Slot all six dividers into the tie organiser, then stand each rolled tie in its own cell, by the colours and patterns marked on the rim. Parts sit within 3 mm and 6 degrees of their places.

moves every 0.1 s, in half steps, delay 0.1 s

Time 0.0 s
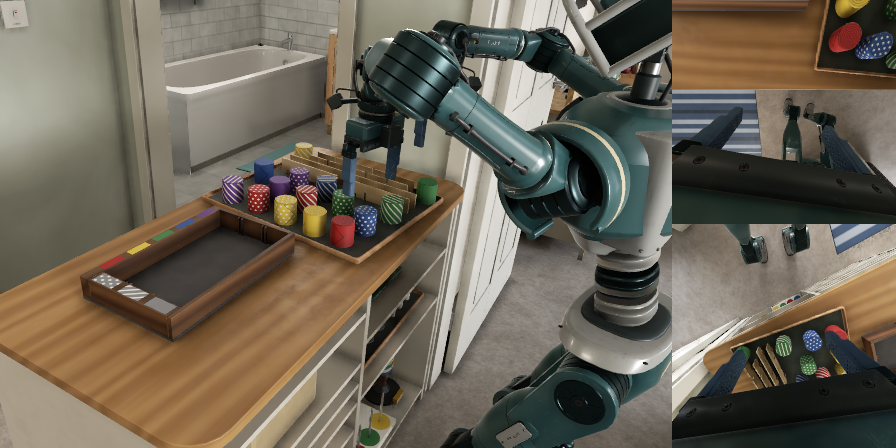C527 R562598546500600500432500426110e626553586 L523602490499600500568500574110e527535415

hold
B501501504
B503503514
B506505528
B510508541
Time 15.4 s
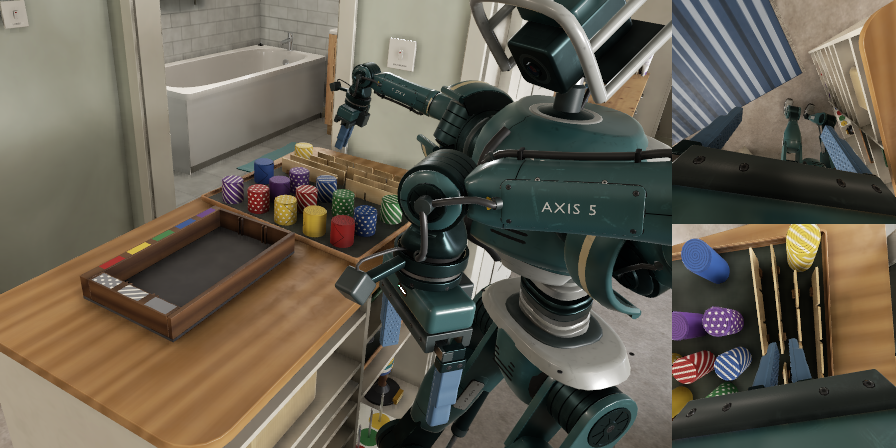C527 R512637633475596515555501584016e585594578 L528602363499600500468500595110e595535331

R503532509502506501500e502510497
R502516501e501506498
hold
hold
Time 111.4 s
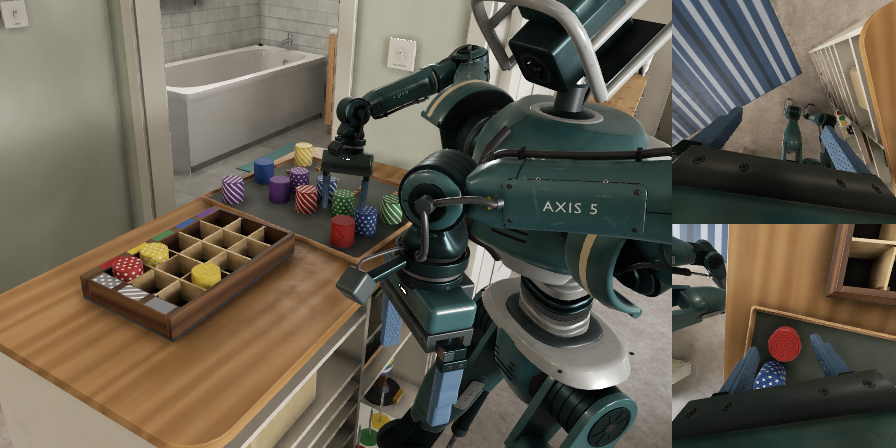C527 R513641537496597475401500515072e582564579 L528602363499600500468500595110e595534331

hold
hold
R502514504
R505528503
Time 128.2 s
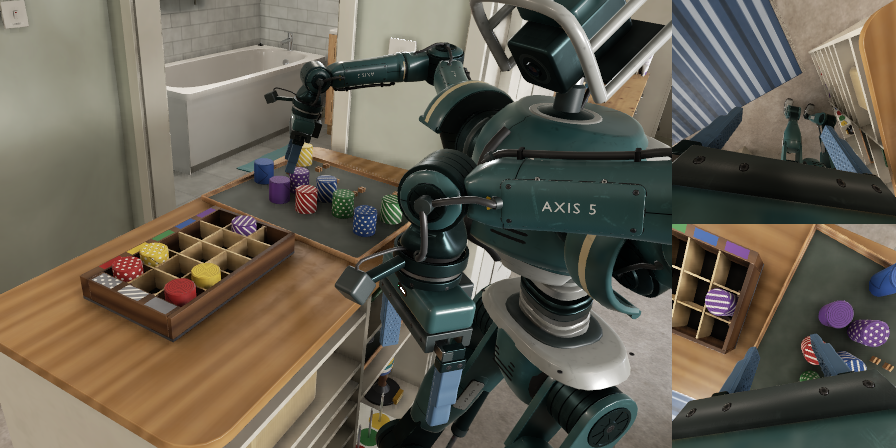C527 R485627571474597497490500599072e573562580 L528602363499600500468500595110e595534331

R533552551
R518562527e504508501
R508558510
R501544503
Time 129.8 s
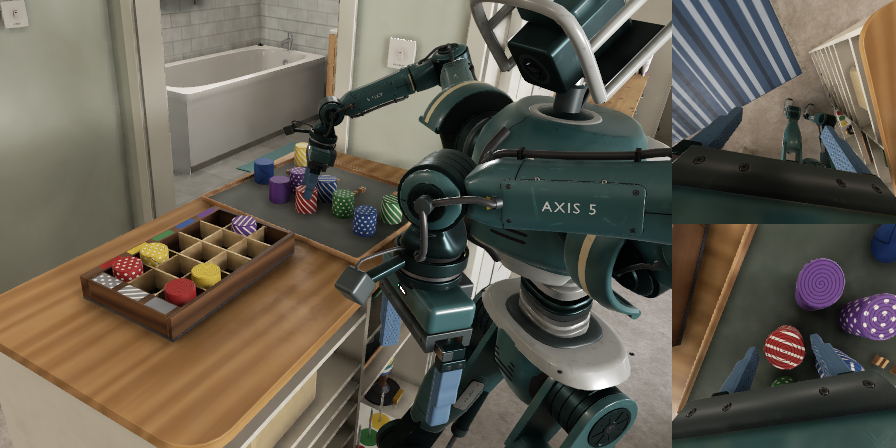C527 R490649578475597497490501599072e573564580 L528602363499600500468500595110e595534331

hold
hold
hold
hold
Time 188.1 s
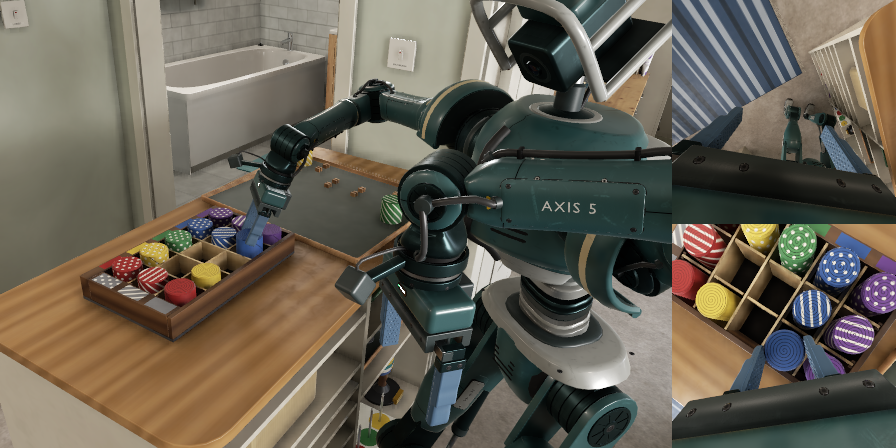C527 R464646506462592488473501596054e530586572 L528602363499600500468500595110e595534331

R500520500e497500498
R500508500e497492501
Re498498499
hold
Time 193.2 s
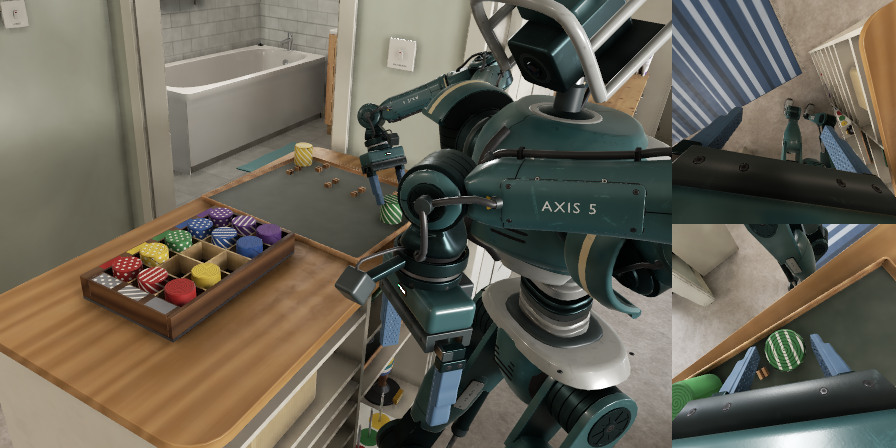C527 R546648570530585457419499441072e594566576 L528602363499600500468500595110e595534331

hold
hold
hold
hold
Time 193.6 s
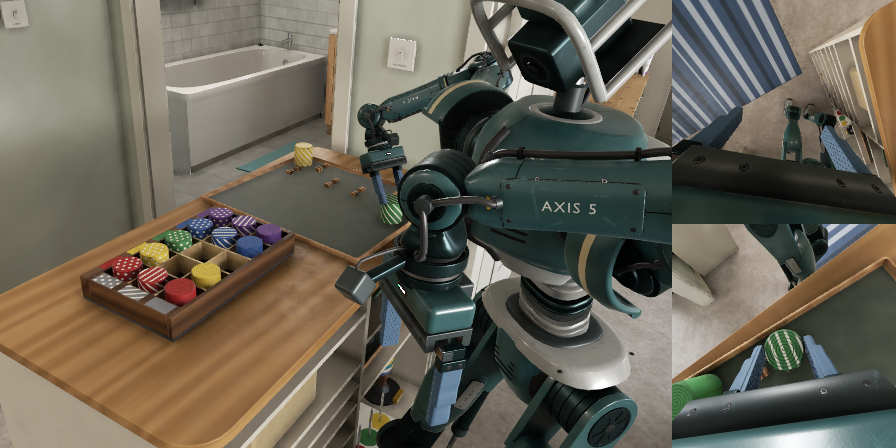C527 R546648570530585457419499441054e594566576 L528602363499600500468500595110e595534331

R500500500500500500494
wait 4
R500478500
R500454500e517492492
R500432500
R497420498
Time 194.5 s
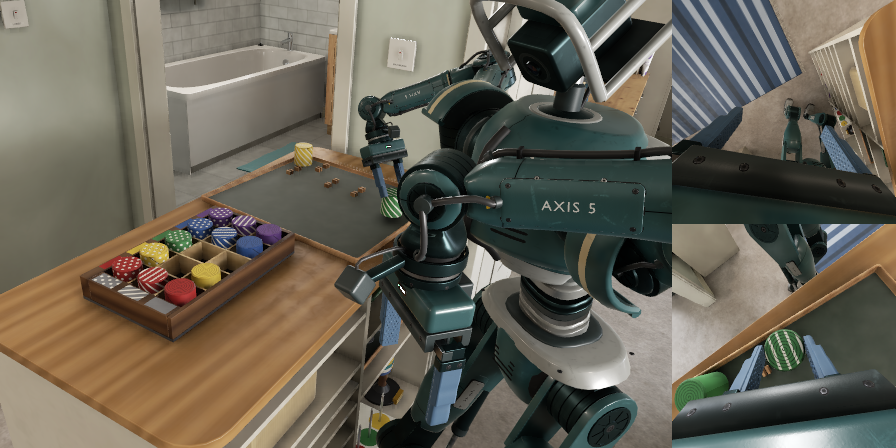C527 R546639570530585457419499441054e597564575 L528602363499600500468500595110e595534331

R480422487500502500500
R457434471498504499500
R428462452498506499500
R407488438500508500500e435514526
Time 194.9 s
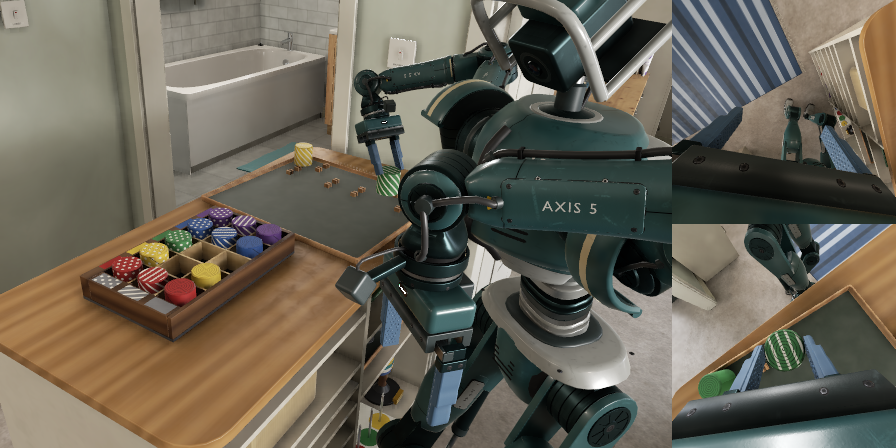C527 R537626565529585456417499444054e593561575 L528602363499600500468500595110e595534331

R395500430500510500500e423522528
R393500429499512502500e414524524
R398500432499512502500e408522518
R397500431500510500500e405524513
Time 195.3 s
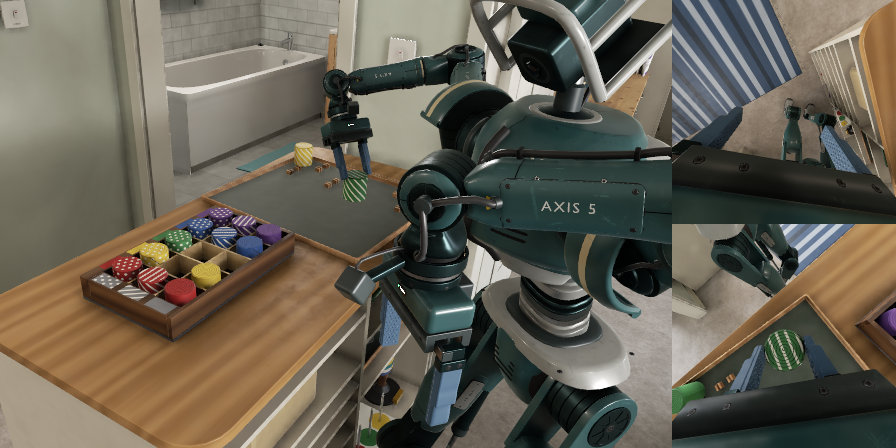C527 R515625549526585454413500450054e575566581 L528602363499600500468500595110e595534331

R397500431500510500500e402526507
R395502430499510502500e397528499
R397500431499512502500e402532492
R397500431500512500500
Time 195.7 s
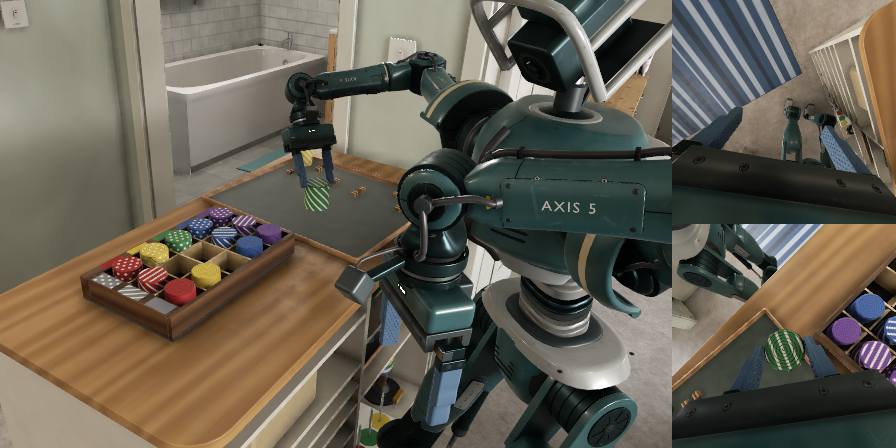C527 R490625532523585452409500458054e553572581 L528602363499600500468500595110e595534331

R396500433502510501500
R395502430501510503500
R395500430501510503500
R396500433499510502500
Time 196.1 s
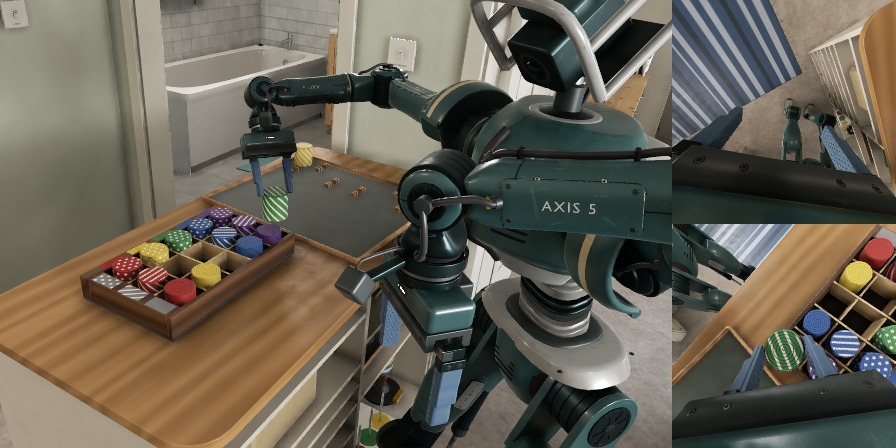C527 R468625517519585451407500464054e531579573 L528602363499600500468500595110e595534331

R397500434500510500500
R397500434502510501500e413516432
R402504437502510501500e421508428
R412512444501510503500e431506430
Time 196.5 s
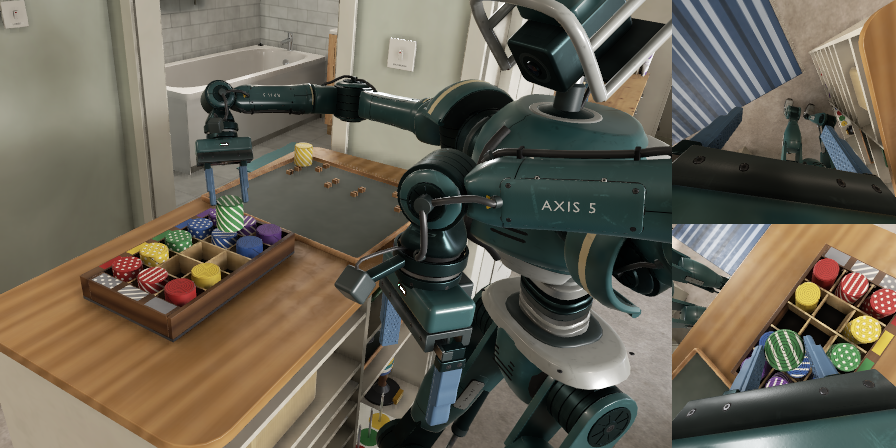C527 R449625504516585450405500470054e511583559 L528602363499600499468500595110e595534331

R442524464
R474530488
R493522500
R499510502
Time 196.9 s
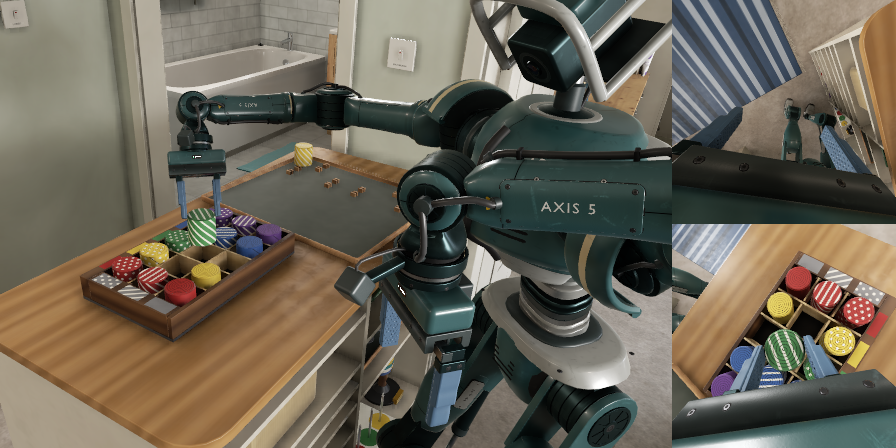C527 R442630499514585449404500472054e506585552 L528602363499600500468500595110e595534331

hold
R501500503
hold
hold
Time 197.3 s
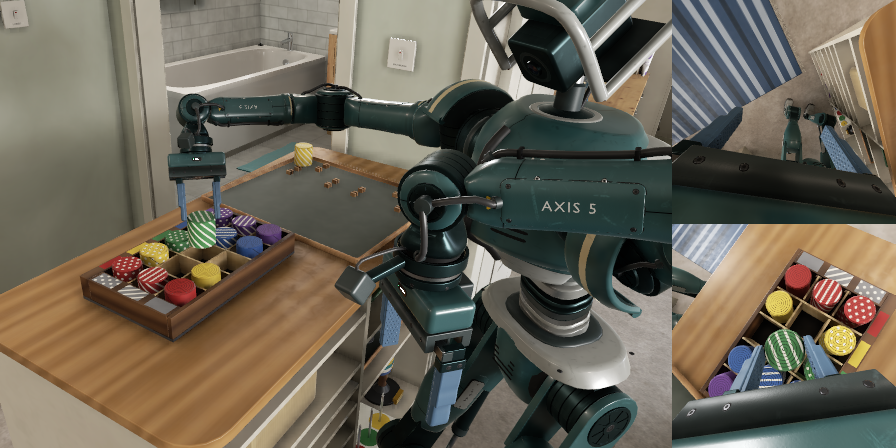C527 R442630499514585449404499472054e506585552 L528602363499600500468500595110e595534331

hold
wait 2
R501518503
R501536503
R500550500
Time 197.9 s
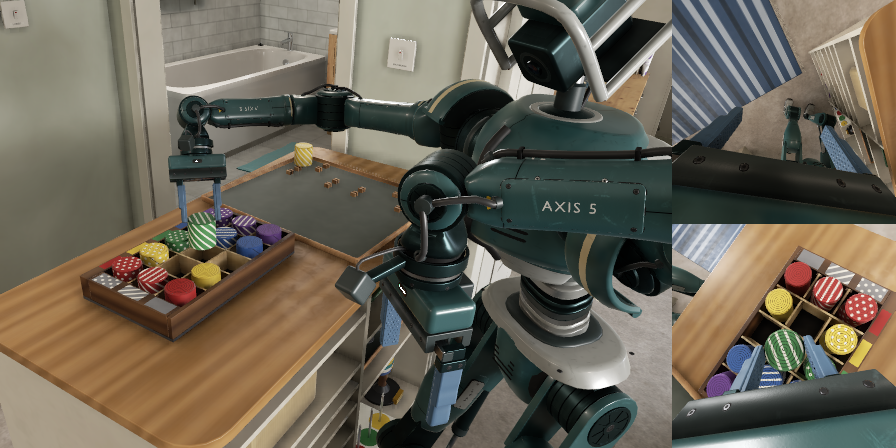C527 R442635500514585449404499472054e506586552 L528602363499600500468500595110e595534331

R499554497
R500552500
R499542502
R500532500
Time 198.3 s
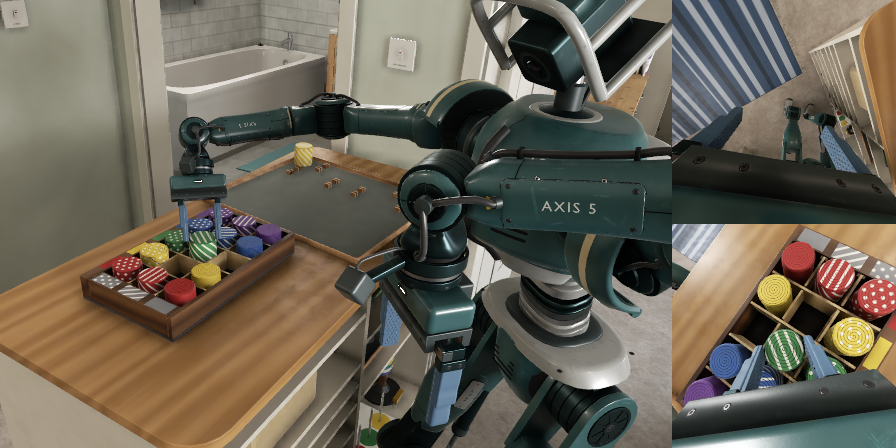C527 R441645500514585449404499472054e506590550 L528602363499600500468500595110e595534331

R501520498
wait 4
R500502500
hold
hold
R500502500500500500510
R500502500500500500508
hold
hold
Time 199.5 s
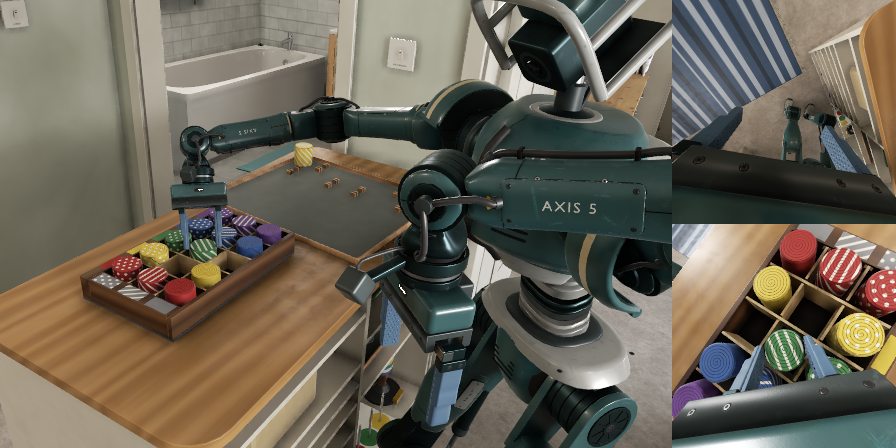C527 R442647499514585449404499472054e506591550 L528602363499600500468500595110e595534331

hold
hold
hold
hold
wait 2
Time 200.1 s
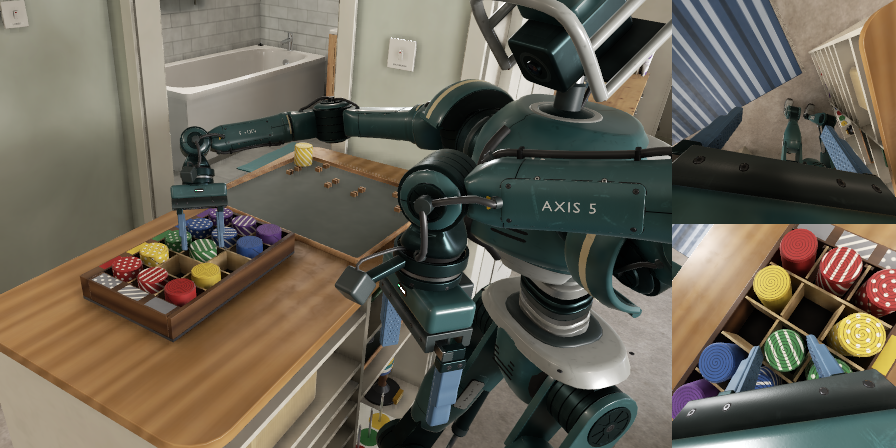C527 R442648499514585449404499472062e506591550 L528602363499600500468500595110e595534331

R500478500
R500452500
R503426502
R513414509500500500510
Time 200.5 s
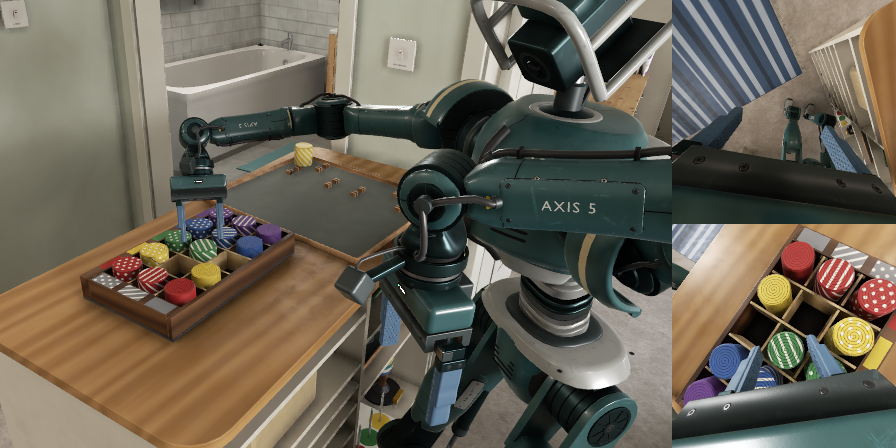C527 R442638499514585449404499472062e506588552 L528602363499600500468500595110e595534331

R536420529500498500500
R562436548
R584464565500496500500
R597486574
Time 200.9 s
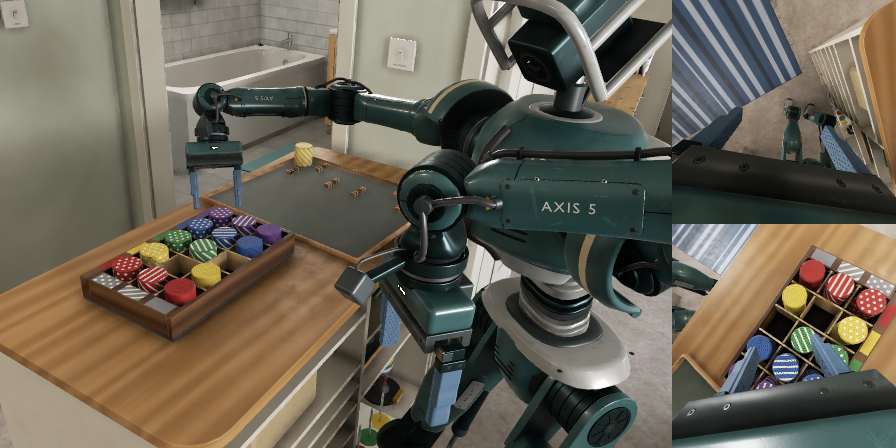C527 R456625511514585450404499471072e517583564 L528602363499600500468500595110e595534331

R603498580499496497500
R604502581499494497500
R604502579
R604502579500496500500e609464542
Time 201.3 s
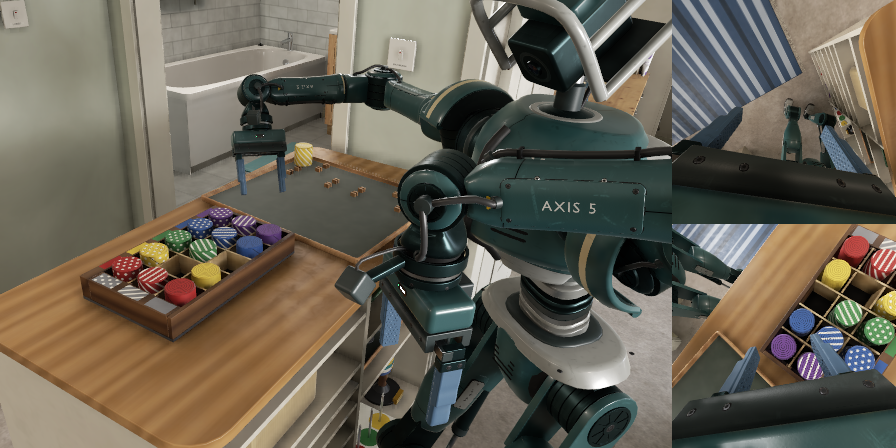C527 R475625526516585450405499469072e539576577 L528602363499600500468500595110e595534331

R603500580500496500500e608468529
R603500580498494499500
R603502580
R603502580499496497500
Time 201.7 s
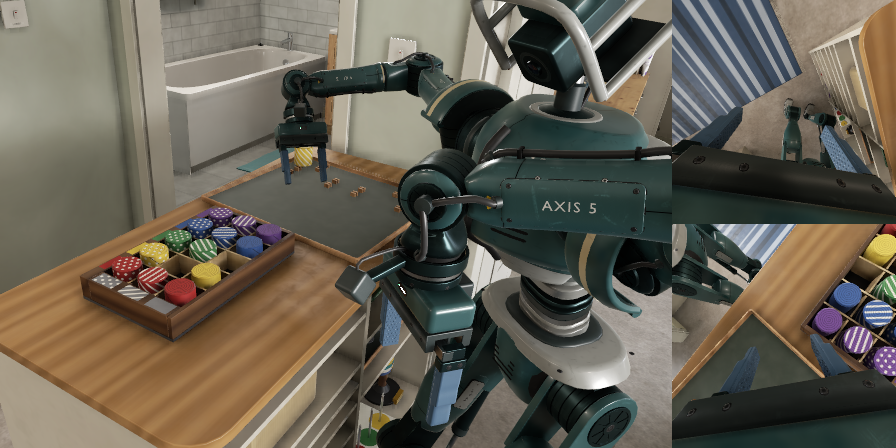C527 R500625546517585450406499466072e563569581 L528602363499600500468500595110e595534331

R603500580501496498500
R603500580501494498500
R602500578e586484483
R601500579500496500500
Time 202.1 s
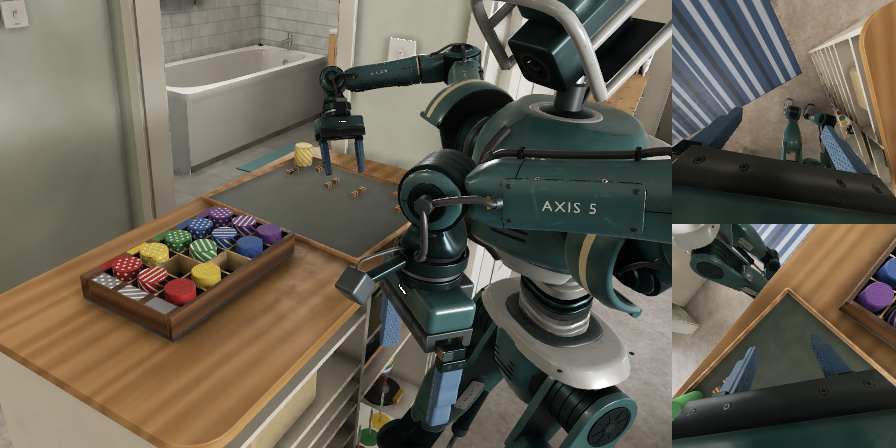C527 R519625561519585451407499463072e583563579 L528602363499600500468500595110e595534331

R601500579500496500500
R603500580501496498500
R603500580501494498500
R603500580
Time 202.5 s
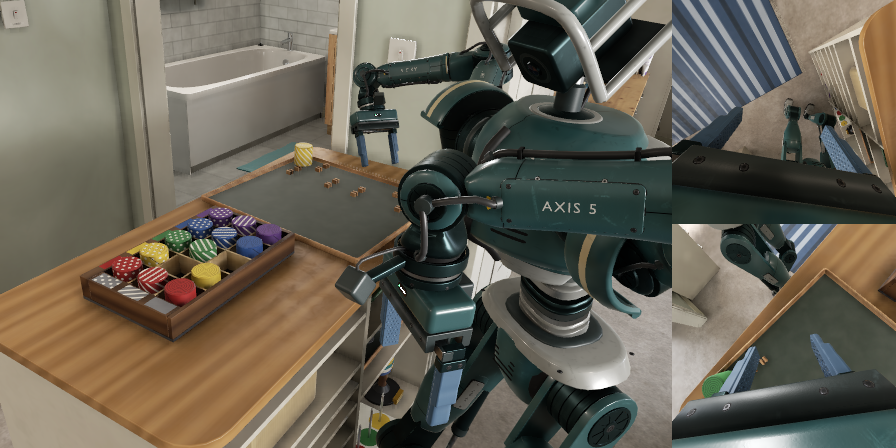C527 R541625578520585451408499460072e597560574 L528602363499600500468500595110e595534331

R601500579500496500500e532482481
R599502578500496500500e520480484
R596510576501496498500
R587524568501496498500
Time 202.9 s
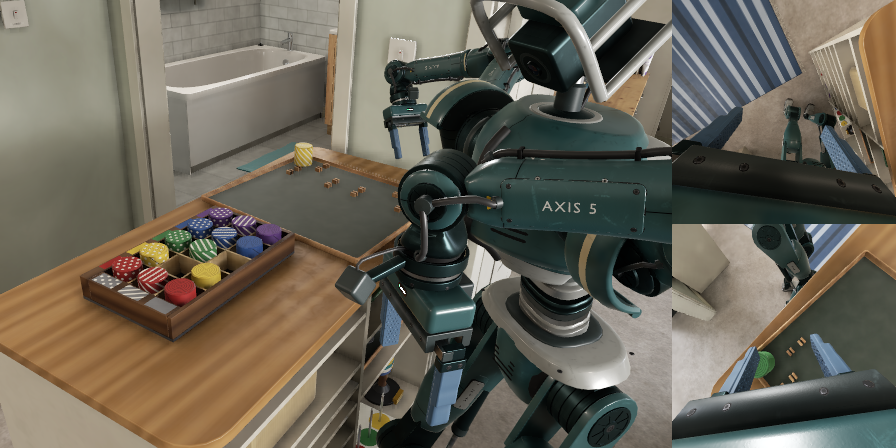C527 R562626595521585452409499458072e602558570 L528602363499600500468500595110e595534331

R562546548
R535564530501496498500
R514564514
R502548504
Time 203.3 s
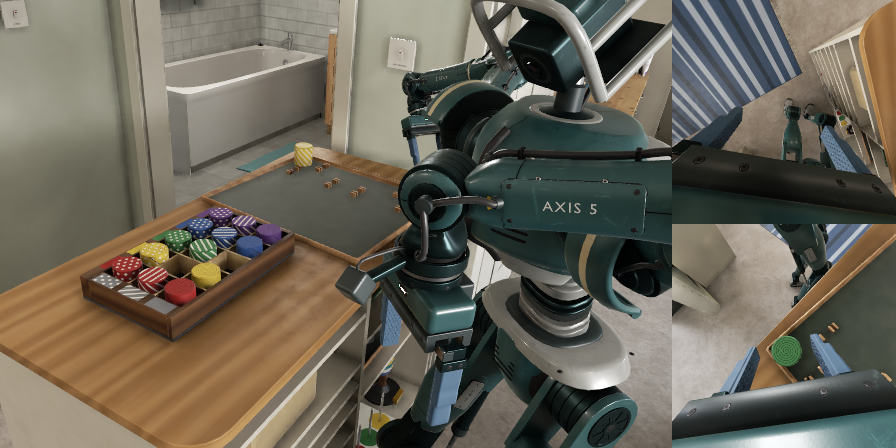C527 R572639603523585452410499456072e602564572 L528602363499600500468500595110e595534331

R499526502502500501500
hold
hold
R498500499
hold
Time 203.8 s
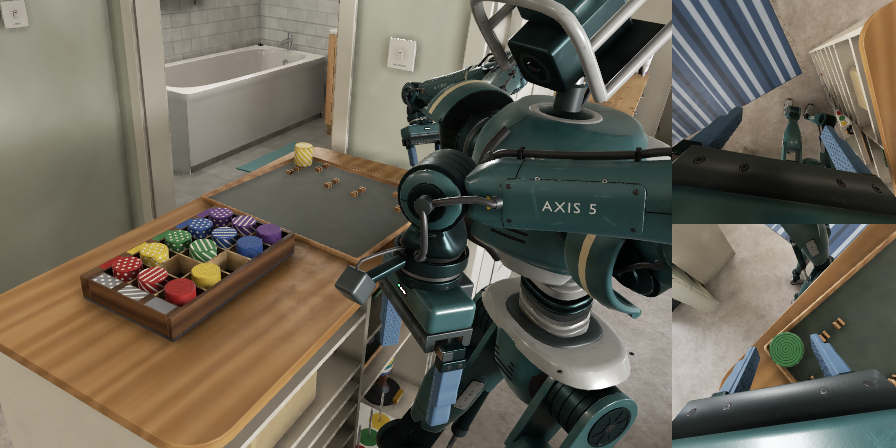C527 R572641603522585453410499456072e602565573 L528602363499600500468500595110e595534331

hold
R500514500
R500528500
R500534500
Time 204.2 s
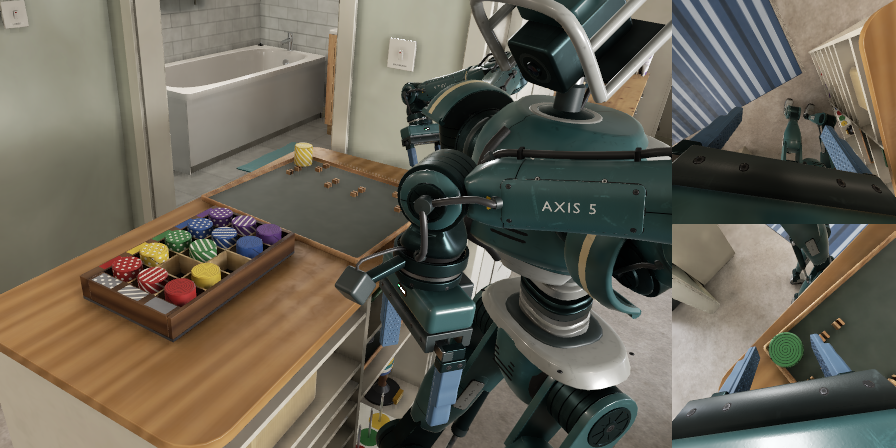C527 R572643603522585453410499456072e601567573 L528602363499600500468500595110e595534331

R500530500
R500518500
hold
hold
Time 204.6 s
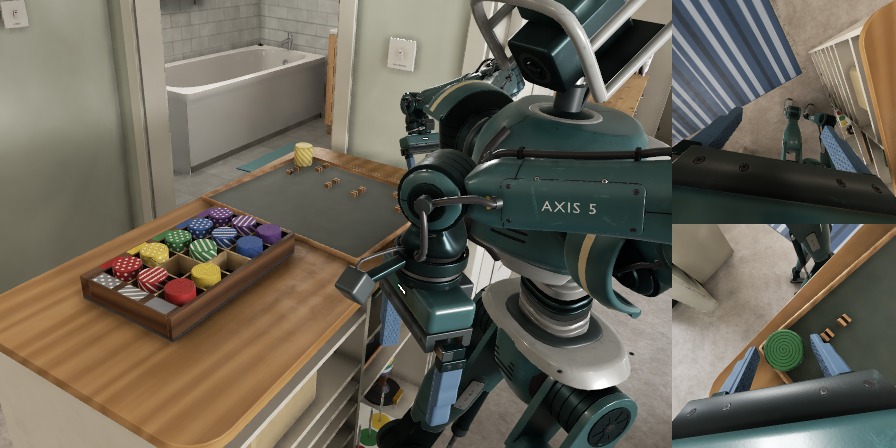C527 R572648603522585453410499456072e600569574 L528602363499600500468500595110e595534331

R500500500500500500477
hold
hold
hold
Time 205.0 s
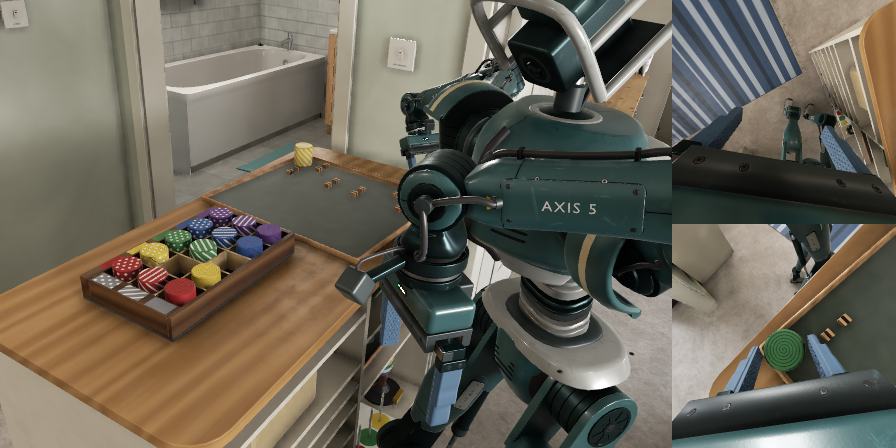C527 R572648603522585453410499456054e600569574 L528602363499600500468500595110e595534331

hold
hold
R500500500500500500494
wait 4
R500476500
R500452500
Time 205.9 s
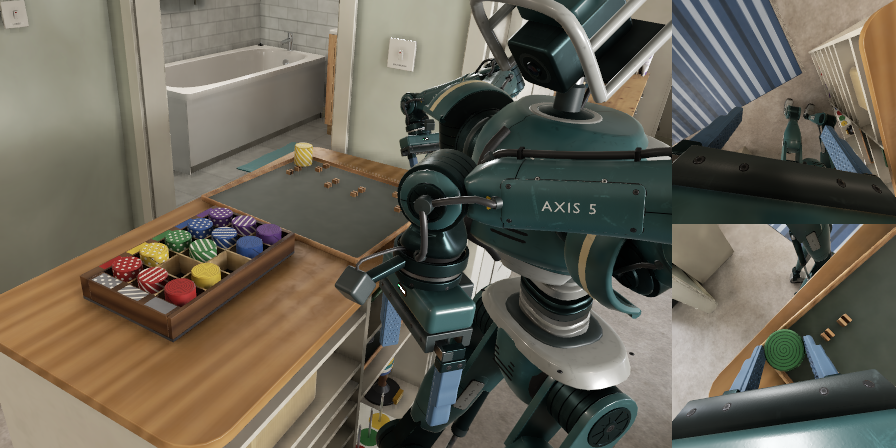C527 R572646603522585453410499456054e601568573 L528602363499600500468500595110e595534331

R500428500e513468487
R496418495
R478422478
R453440455500502500500
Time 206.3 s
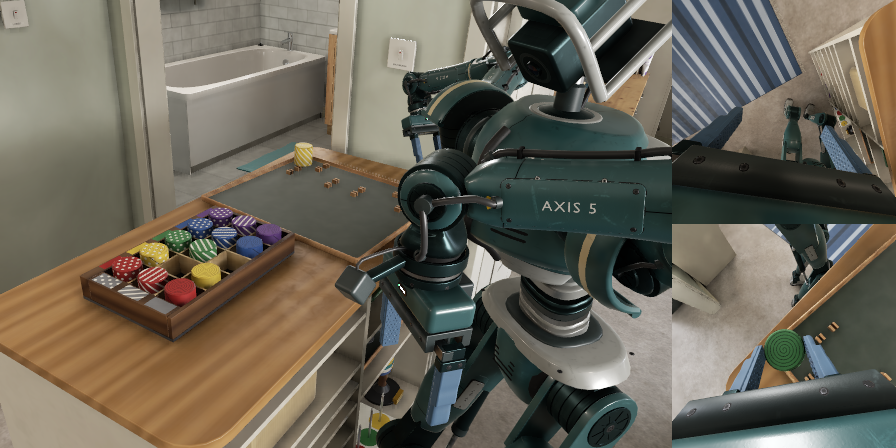C527 R569629600522585453410499456054e603560571 L528602363499600499468500595110e595534331

R429466433500504500500
R413488418498504499500
R407498412497504501500
R405502412499506502500e477504513
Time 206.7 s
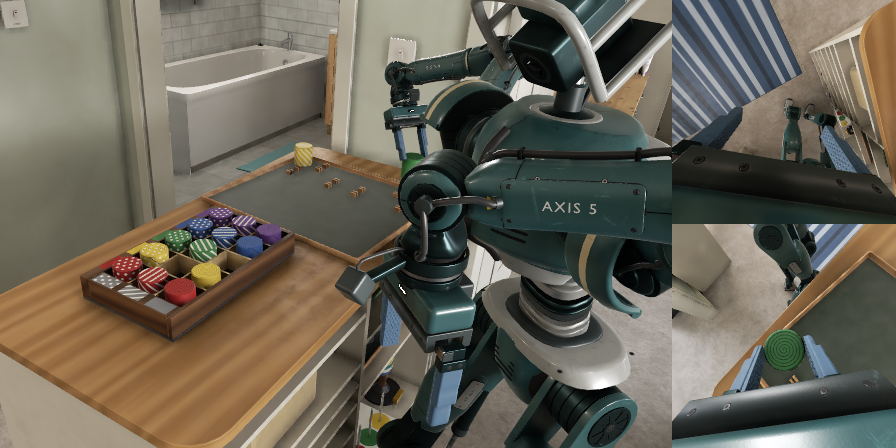C527 R553626584522585452409500458054e601556570 L528602363499600499468500595110e595534331

R405502412e469508518
R406500411499504502500e460508521
R404500410500506500500e451508523
R406500411
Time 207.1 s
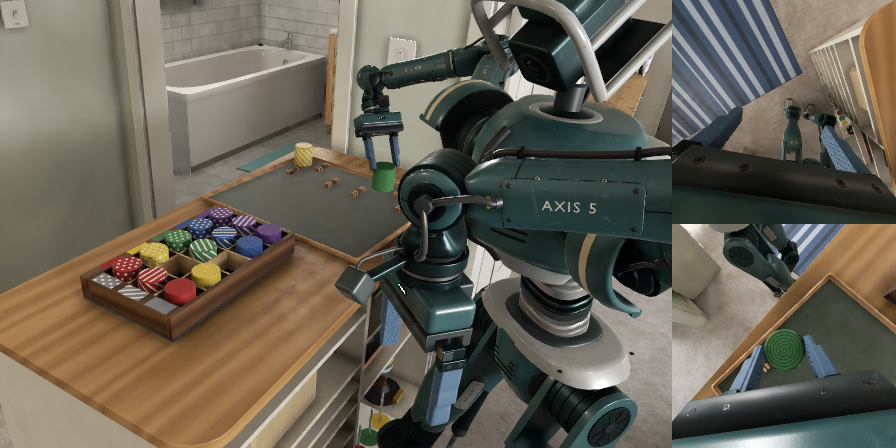C527 R533626565520585452408500462054e593557575 L528602363499600499468500595110e595534331

R405500412499504502500
R405500412499506502500
R405502412
R405502412499504502500
